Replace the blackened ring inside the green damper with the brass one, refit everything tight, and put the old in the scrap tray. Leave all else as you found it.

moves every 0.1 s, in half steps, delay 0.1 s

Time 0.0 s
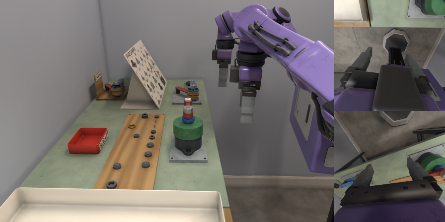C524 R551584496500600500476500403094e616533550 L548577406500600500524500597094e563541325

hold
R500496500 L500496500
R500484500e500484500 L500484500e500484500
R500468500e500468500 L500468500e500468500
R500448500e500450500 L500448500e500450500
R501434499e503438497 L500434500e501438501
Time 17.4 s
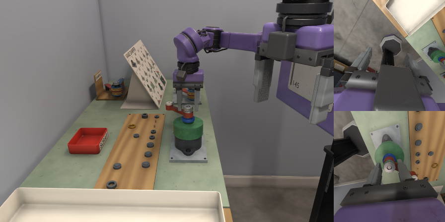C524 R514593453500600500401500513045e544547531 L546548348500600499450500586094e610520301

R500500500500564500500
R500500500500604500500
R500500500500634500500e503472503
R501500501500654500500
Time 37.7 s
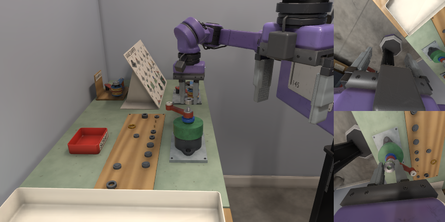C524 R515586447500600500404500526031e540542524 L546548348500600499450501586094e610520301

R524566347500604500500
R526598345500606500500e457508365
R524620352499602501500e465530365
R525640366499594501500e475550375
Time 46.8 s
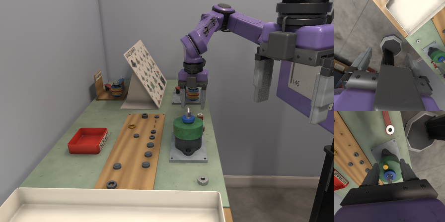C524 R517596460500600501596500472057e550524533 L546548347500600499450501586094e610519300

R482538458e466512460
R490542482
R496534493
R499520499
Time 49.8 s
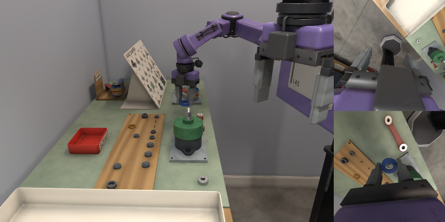C524 R514605491500600499586499449043e568535552 L546548348500600500450500586094e610519300

R502638559501508501500e516546512
R501610531
R500578514
R502546504
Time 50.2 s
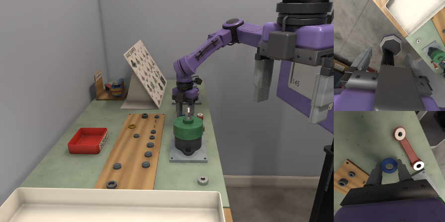C524 R514626500500600500584500445043e572543555 L546548348500600499450500586094e610519300

R501524501
R501512501
hold
hold
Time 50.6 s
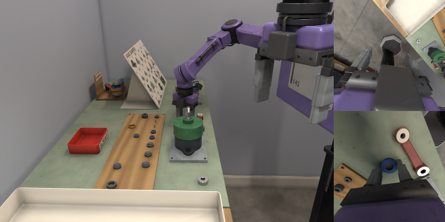C524 R515630500500600500584500445043e571544554 L546548348500600499450500586094e610519300

hold
R500502500500500500514
hold
hold
hold
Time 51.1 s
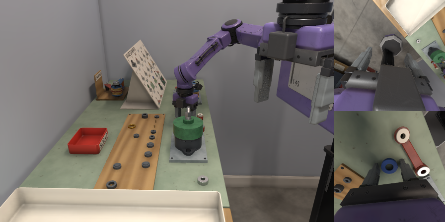C524 R515630500500600500584500445057e571544554 L546548348500600499450500586094e610519300

R500492500
R500478500
R500448497
R500412492500502500500
R501380473500504500500
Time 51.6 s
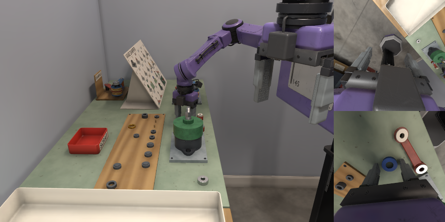C524 R515626500500600500584500445057e572544555 L546548348500600499450500586094e610519300

R500358448500508500500
R501352418500512500493
R501356394501516499500e444428458
R502370373501518499500e428418440
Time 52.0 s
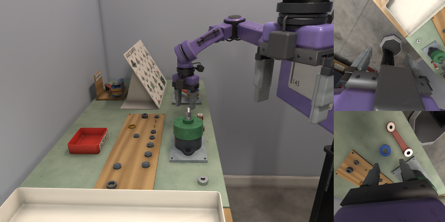C524 R514603490499600500581501441050e570536553 L546548348500600499450501586094e610519300

R502390356500520497500
R502418347499522499500
R503448346499522499500
R502486361499520499500e428444399
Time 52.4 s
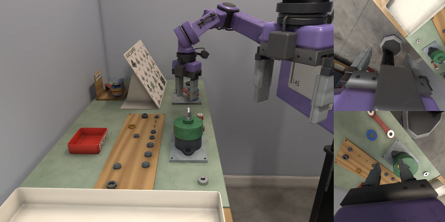C524 R514588469500600500574500432050e557523540 L546548348500600499450501586094e610519300

R501518388500516500500e438472414
R501554424500512500500
R500580456
R499588480497504500500
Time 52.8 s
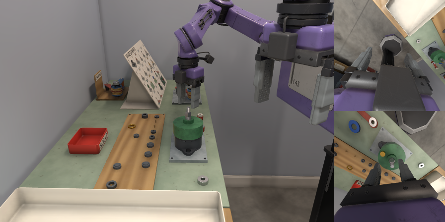C524 R514593454500600501568501427050e548520528 L546548347500600499450500586094e610519300

R500578494
R500556500
R500534500
hold
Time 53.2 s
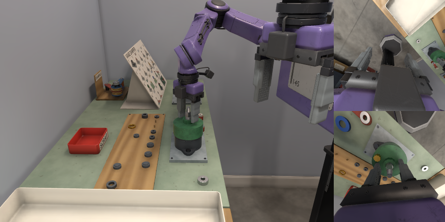C524 R514603453500600500568500426050e546523527 L546548348500600499450500586094e610519300

hold
hold
hold
R501500501500500500478
hold
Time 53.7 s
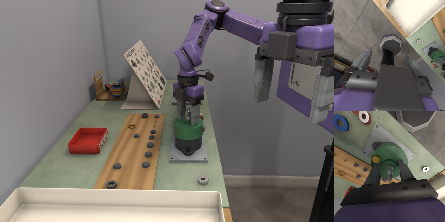C524 R514604453500600500568500426050e546524527 L546548348500600499450500586094e610519300

hold
hold
R500500500500496500500
R500500500500472500500e497514506
R500500500500442500500
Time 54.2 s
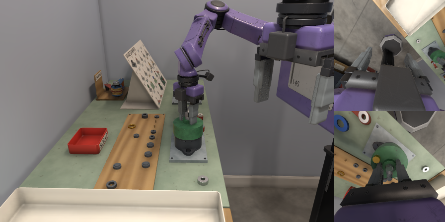C524 R514604453500600500568500426037e546524527 L546548347500600500450500586094e610519300

R500500500500402500500
R500500500500372500500e496536513
R500500500499354501500
R500500500499346501500
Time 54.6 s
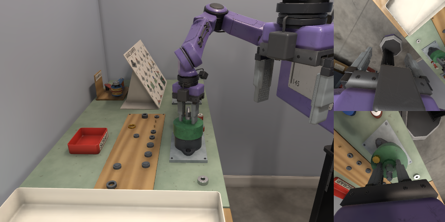C524 R514604453500600500591500458037e545527528 L546548348500600499450500586094e610519300

R500500500500342500500e496542513
R500500500500342500500
R500500500500342500500
R500500500500344500500e497536509
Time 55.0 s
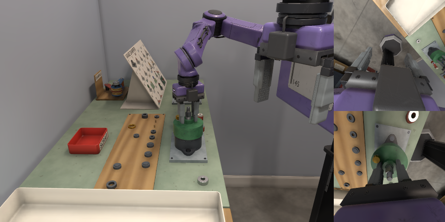C524 R514604453500600500588500547037e545534530 L546548348500600499450500586094e610519300

R500500500500344500500
R500500500500344500500
R500500500500342500500e500534508
R500500500500342500500
